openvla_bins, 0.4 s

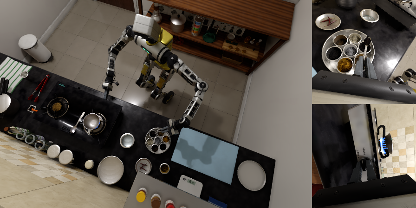R -427 -51 1342, -17 98 -9, -5 -10 -99, 15. L 55 203 1204, -67 38 64, -22 -92 32, 8. Base. Camera 1309, -1 -33 -94

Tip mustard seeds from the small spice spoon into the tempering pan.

128 128 128 128 128 128 27 91 117 111 128 128 128 14 128 128 128
